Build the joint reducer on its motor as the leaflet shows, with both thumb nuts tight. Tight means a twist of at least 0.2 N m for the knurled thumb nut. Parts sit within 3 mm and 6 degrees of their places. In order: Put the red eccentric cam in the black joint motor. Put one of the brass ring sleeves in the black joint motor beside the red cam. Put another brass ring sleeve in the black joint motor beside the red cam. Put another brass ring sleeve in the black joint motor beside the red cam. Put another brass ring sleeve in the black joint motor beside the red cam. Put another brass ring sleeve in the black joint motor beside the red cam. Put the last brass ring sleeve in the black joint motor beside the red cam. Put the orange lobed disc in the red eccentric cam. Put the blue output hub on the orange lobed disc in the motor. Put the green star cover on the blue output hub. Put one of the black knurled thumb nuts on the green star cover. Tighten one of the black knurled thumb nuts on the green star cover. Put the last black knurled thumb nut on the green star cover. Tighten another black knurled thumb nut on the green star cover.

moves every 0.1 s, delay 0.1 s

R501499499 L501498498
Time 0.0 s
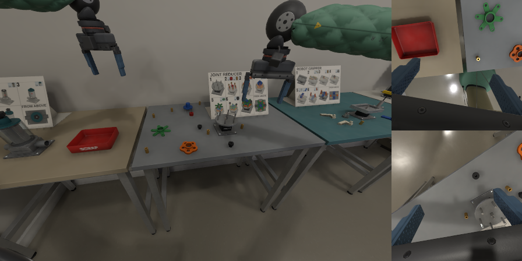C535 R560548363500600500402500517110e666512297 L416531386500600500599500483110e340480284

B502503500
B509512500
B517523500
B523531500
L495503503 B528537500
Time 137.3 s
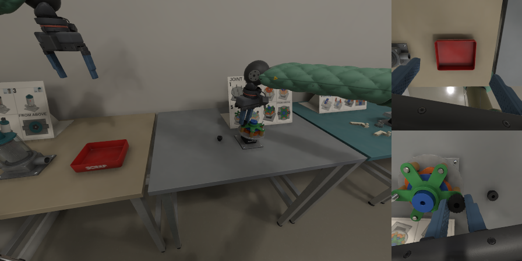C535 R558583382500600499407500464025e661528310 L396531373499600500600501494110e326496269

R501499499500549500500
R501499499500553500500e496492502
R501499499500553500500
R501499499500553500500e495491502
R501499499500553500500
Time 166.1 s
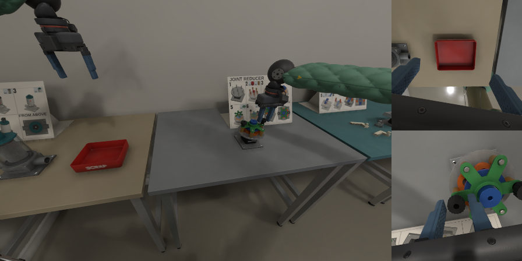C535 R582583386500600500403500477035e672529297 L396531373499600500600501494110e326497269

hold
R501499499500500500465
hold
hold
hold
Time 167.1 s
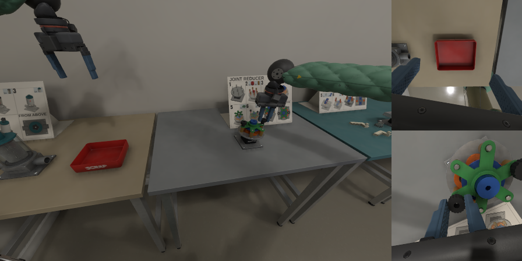C535 R582582386501600500409500541025e671526297 L396531373500600500600501494110e326497269

R500499498500553501500
R500499498500554501500
R500499498501554501500e496494503
R500499498501554501500
R500499498501555501500e495492503
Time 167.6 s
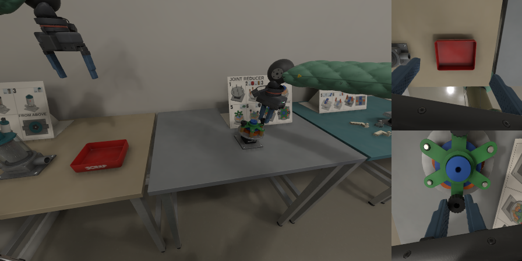C535 R582583386500600500486500599025e671522296 L396531373499600500600501494110e326497269

R500499498500555500500
R500499498500555500500e495492503
R500499498501554500500
R500499498501554500500e495491503
R500499498501554500500
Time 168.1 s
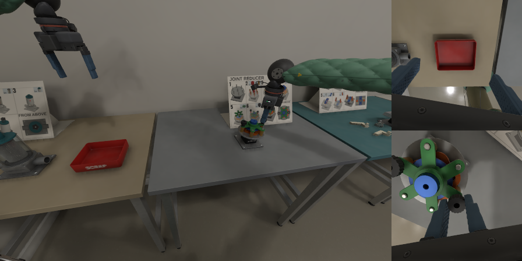C535 R582583386500600500571500570025e669517295 L396531373499600500600501494110e326496269

R500499498500554500500e494491504
R500499498500553500500
R500499498500553500500e494490503
R500499498500555500500
R500499498501554500500e493490503
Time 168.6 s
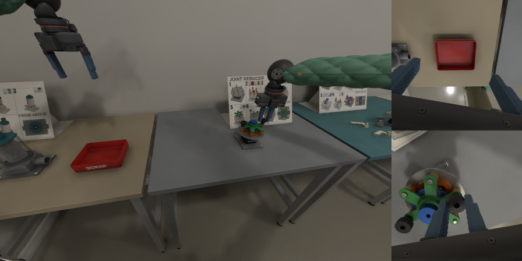C535 R582583386500600500597500476025e668511294 L396531373499600500600501494110e326497269

R500499498501555500500
R500499498500554501500e492489504
R500499498500553501500
R500499498500555501500
R500499498500550501510e492489503
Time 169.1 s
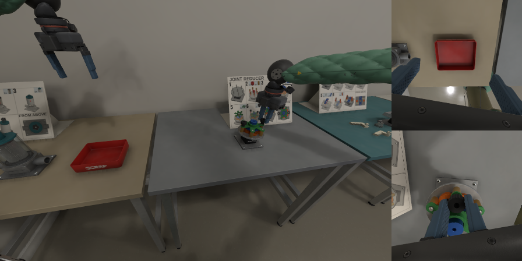C535 R582583386500600500528500404025e665505293 L396531373499600500600501494110e326497269

R500499498500531500500
hold
hold
R501499499500496501500
R501499499500477501500
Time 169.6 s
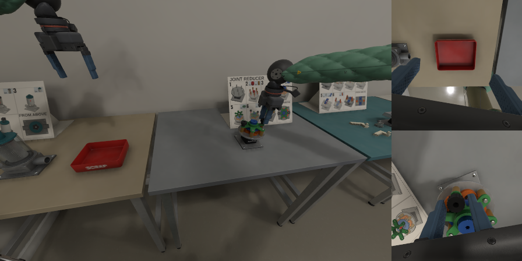C535 R582583386500600500504500400035e664502293 L396531373499600500600501494110e326496269

R501499499500457500500
R501499499501448500500e502514507
R501499499501447500500
R500498498500448500500
R501499499500447500500e501513507
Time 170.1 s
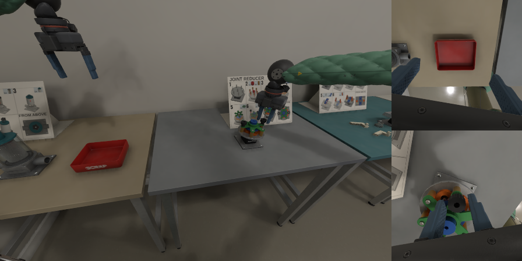C535 R582583386500600500582500443035e667510294 L396531373500600500600501494110e326497269

R501499499500446500500
R500498499500447500500
R501500499500447500500e500512507
R501499499500446500500
R501499498500447500500e500511506
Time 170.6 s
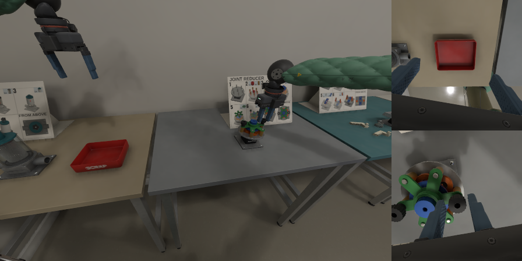C535 R582583386500600500591500542035e669516295 L396531373499600500600501494110e326497269

R501499498500448500500
R501499499500446500500e500511506
R501499499500446500500
R501498499500446500500e500512506
R500499499500446500500e499510506
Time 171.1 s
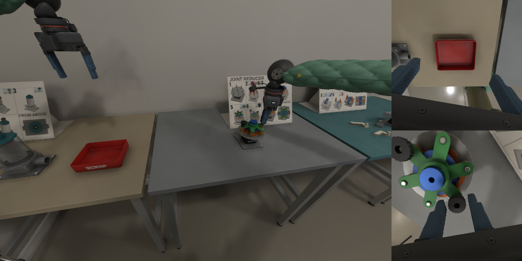C535 R582583386500600500511500599035e670521296 L396531373500600500600501494110e326496269

R500499499500447500500
R501499498500447500500e499510506
R501499498500446500500
R501498499500447500500e499508505
R501500499500446500500
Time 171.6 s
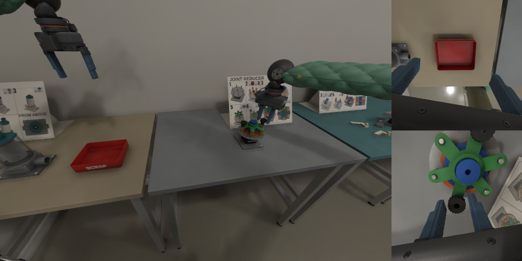C535 R582583386500600500421500562035e671525296 L396531373499600500600501494110e326497269

R501499499500446500500
R501499499500447500500e498508506
R501499499500449500500
R501499498500469500500
R501499498500490500500
